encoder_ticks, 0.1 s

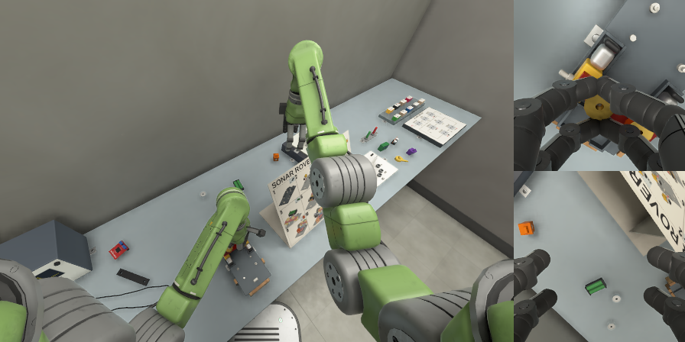R joints -8 36 67 12 65 -154 -107, 623 -120 1118, 0 0 -100, -100 -1 0, 74, tips 18 -45 146, 18 45 147, -18 45 147, -18 -45 147. L joints -26 -47 80 70 47 -130 55, 355 61 884, 0 0 -100, -95 31 0, 0, tips 19 3 146, 18 -7 147, -18 -5 146, -18 6 146. Torso joints 750. Base. Head 0 52. Camera 109 0 1590, 62 0 -79, 0 -100 0
1954,2459,2814,2180,2788,295,830,74,18,-45,146,18,45,147,-18,45,147,-18,-45,147,1747,1514,2958,2849,2582,571,2675,0,19,3,146,18,-7,147,-18,-5,146,-18,6,146,750,0,0,2048,2048,2636

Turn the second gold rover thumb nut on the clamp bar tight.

1954,2459,2814,2180,2788,295,830,74,18,-45,146,18,45,147,-18,45,147,-18,-45,147,1747,1542,2912,2884,2603,539,2358,0,19,-10,140,18,14,136,-18,13,137,-18,-12,137,750,0,0,2048,2048,2636
